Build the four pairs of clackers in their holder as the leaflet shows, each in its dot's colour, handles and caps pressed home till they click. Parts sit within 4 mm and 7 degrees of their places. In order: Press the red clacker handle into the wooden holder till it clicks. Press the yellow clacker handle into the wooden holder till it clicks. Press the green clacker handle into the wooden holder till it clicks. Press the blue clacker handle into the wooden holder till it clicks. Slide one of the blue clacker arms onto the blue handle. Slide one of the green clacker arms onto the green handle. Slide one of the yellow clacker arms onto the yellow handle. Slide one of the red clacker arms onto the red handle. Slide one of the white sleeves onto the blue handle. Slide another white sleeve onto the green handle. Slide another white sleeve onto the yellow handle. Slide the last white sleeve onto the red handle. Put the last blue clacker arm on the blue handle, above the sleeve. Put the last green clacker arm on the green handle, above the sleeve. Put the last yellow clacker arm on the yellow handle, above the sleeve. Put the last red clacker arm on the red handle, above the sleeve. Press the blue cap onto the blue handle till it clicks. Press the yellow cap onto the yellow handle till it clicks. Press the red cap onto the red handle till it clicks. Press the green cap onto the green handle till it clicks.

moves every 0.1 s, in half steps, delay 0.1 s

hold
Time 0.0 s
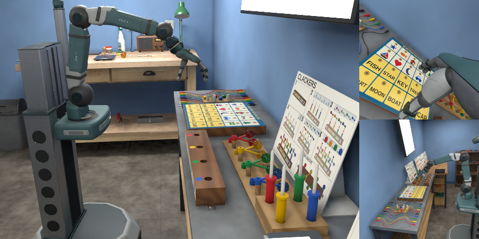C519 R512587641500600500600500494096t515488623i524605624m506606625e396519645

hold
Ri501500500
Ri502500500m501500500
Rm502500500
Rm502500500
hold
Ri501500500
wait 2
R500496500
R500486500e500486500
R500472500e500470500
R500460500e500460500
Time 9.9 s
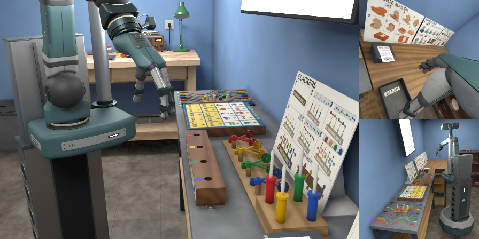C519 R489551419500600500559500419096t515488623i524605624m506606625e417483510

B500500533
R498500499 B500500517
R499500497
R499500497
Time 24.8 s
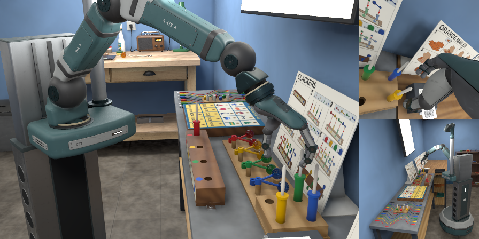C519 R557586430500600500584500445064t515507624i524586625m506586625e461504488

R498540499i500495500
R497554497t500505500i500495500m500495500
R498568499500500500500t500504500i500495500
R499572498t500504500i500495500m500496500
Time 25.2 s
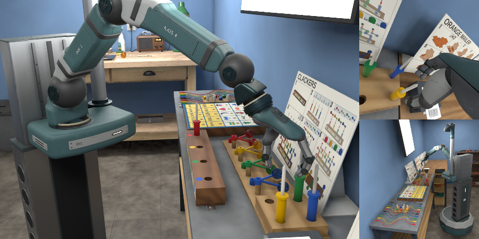C519 R557594430500600500584500445052t515513624i524580625m506581625e463506487

R500570500t500504500i500495500m500496500
R500562500t500504500i500495500m500496500
R500546500t500504500i500495500m500496500
R498530501t500504500i500495500m500496500
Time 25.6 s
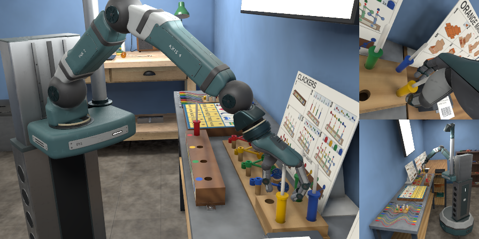C519 R557608430500600500584500445042t515518624i524574625m506576625e467511484

R498514501t500504500i500495500m500496500
Rt500504500i500495500m500496500
Rt500504500i500495500m500496500
Rt500504500i500495500m500496500
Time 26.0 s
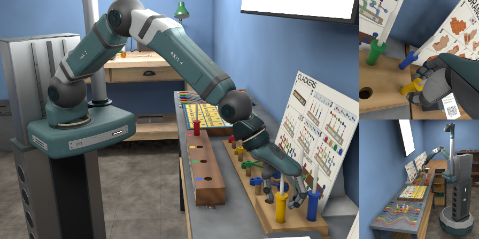C519 R556613430500600500584500445032t515523624i524568625m506571625e468513483

Rt500504500i500495500m500496500
Rt500504500i500495500m500496500
Rt500504500i500495500m500496500
Rt500504500i500495500m500496500
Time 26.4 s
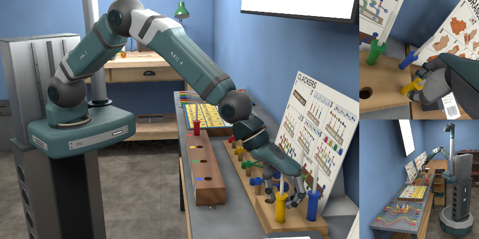C519 R556613430500600500584500445022t516527624i524562625m506566625e468513483

Rt499500500i500499500m500496500
R500498500m500496501
R500488500m500496501
R500476500m500495500
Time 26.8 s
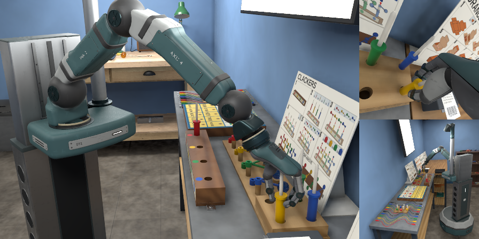C519 R556612430500600500584500445018t515527625i524560626m506561625e468513483

R500460500t500503499i500498499m500499499
R500452500t501510498i499496499m500497498
R497454505t502517496i499493498m500495497
R494460516500498500500t502519494i498491497m500492496
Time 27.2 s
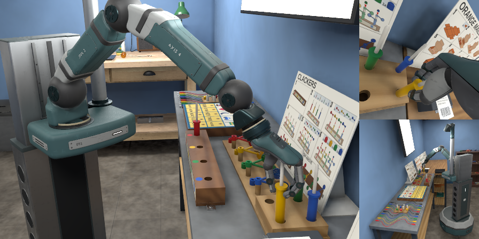C519 R556605430500600500584500445017t515528624i524559625m506560625e466510485

R484462540498494501500t501512497i499493498m500494497
R474460563498490501500t501511497
R466460582498488501500
R463464593498486501500t501514496i498492497m499493497
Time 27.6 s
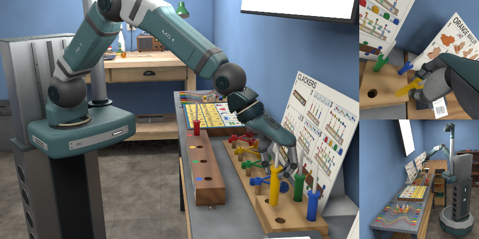C519 R553597437501600499586499449014t515530624i524559626m507559625e460502490

R462470597499484502500t501515496i498491497m499492497
R461474600499484502500t501516495
R461478602501484502500
R462480604501484502500
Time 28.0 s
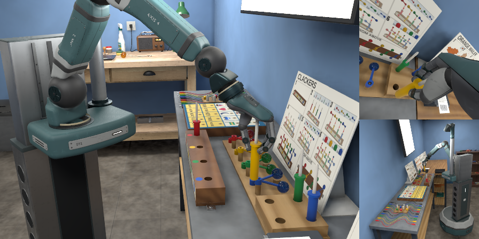C519 R545590457501600497591498459014t515530624i524559625m506559625e449492501

R462486604501484502500
R462490604501482502500
R462494604501482502500
R461496606502482501500
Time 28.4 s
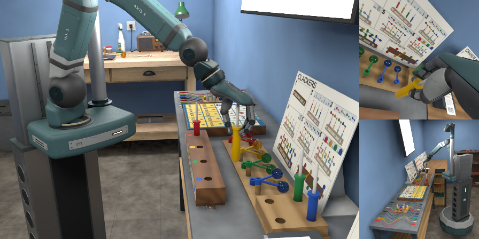C519 R536587478501600496595498470014t515530624i524559625m506559625e438486510

R461502606502480501500
R463506606502480501500
R463514606502480501500
R463518606502478501500
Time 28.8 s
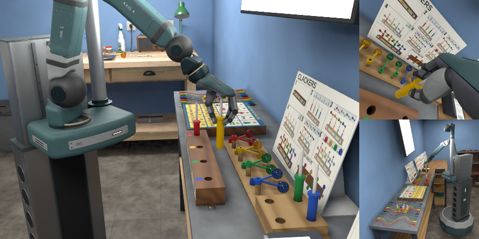C519 R528587499501600497599499484014t515530624i524559625m506559625e428483516

R463524606502478501500
R464530603504478501500
R468534596504480501500
R471534583504482501500
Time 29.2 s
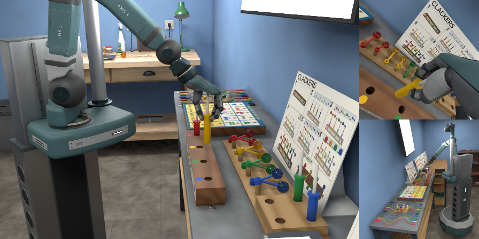C519 R520592520501600498600499500014t515530624i524559625m506559625e423483519

R478528562502486501500
R486518541502492501500
R494510522502496499500t502513496i498492497m500494497
Rt501511497i499493497m500495497
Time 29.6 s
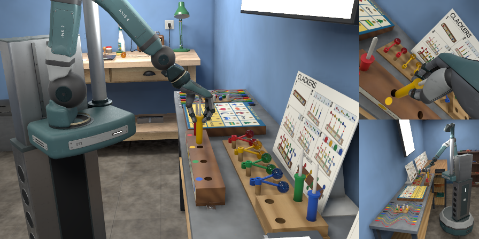C519 R515598532500600500600500510014t515530624i524559625m506559625e424483520

hold
Ri499494498m500495498
hold
hold
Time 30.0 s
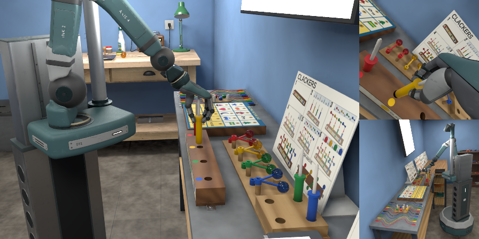C519 R515598533501600500599499510014t515530624i524559625m506559625e425483520

R501504502500498500500
R503508503498494499500
R505512503497494497500
R502512501497494497500
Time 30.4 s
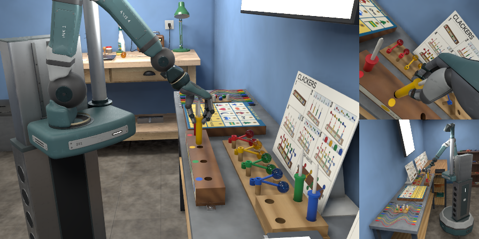C519 R515599534501600499599499512014t515530624i524559625m506559625e426483521

R500514500
R500520500
R500530500
R500542500
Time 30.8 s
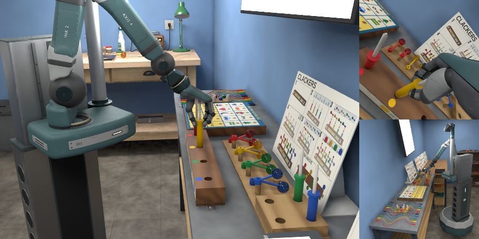C519 R516602534503600497599498515014t515530624i524559625m506559625e429484521

R500544500
R500542500
R498530501
R498520501
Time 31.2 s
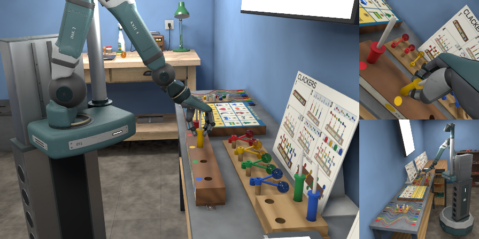C519 R516611534503600497599498515014t515530624i524559625m506559625e438486522

R498516501t502512497i498493498
R500520500t503514496i498492497m500494497
R500520500t503515496i498492497m500493497
Rt503517495
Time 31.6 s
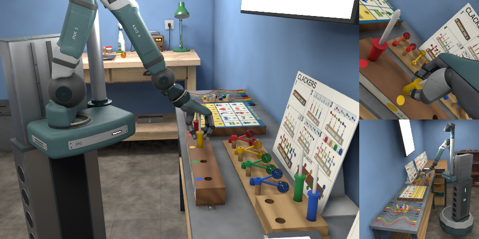C519 R516613534503600498599497514014t514529624i523558625m506558624e440486522

Ri499493498
hold
Rt502513496i499495498m500495498
R498504499t501504499i499498499m500498499
R498490499t500499500i500501500m500501500
R499474498t500497500i500503500m500503500
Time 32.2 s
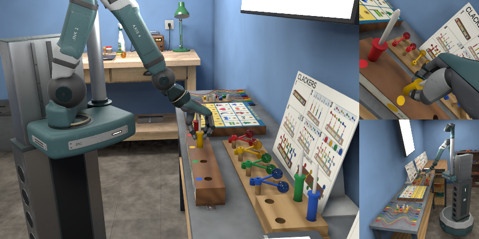C519 R516613534503600498599497514015t514529624i523558625m506559624e440486522

R501458496t500495500i500505500m500504500
R513454480500504500500t501484500i500519500m500517500
R526458460500510500500t502475499i501529499m500525499
R543468438498514501500t501483500i500523500m500522500
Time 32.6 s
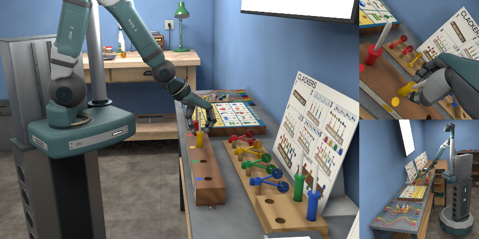C519 R517606533503600497599498513029t514522624i523566625m507566625e433485521

R558470424498518499500t501493500i500510500m500511500
R566472414498518499500t500502500
R566474409498518499500
R566474409498518499500
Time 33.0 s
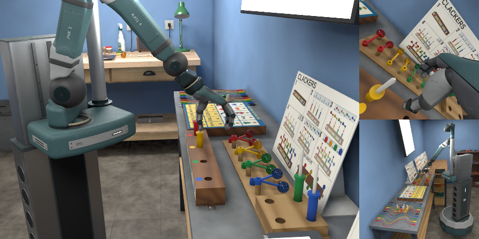C519 R528599518503600496600498501066t515506624i524587625m507587625e436485518

R566474407498516499500
R566476407498516501500
R566478407498516501500
R566478407500514500500
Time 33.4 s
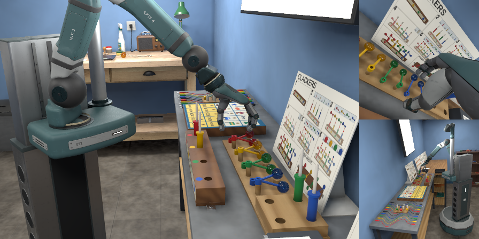C519 R542594500502600495599498489065t515507624i524586625m507587625e444488514

R564480408499514498500
R563480406499516498500
R563482406502516499500
R561484405502516499500
